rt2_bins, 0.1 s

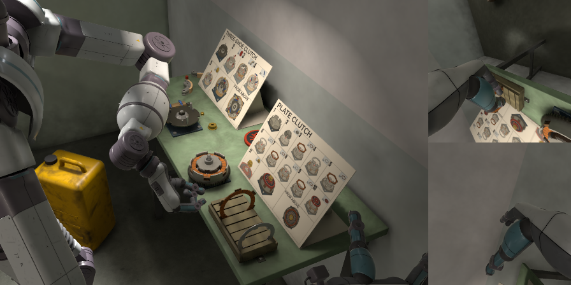R 700 -599 1231, 66 74 11, 74 -62 -24, 119, tips 21 -14 152, 30 130 154, 6 130 155. L 465 -116 938, 89 17 -43, 6 88 48, 0, tips 22 -44 153, 24 -72 155, 9 -54 92. Camera 264 -1004 1827, 21 77 -61, 96 -26 0

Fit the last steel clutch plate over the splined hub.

0 128 128 128 128 128 128 0 128 128 128 128 128 128 128 128 128 129 115 129 114 128 132 255 128 128 128 128 128 128 128 128 128
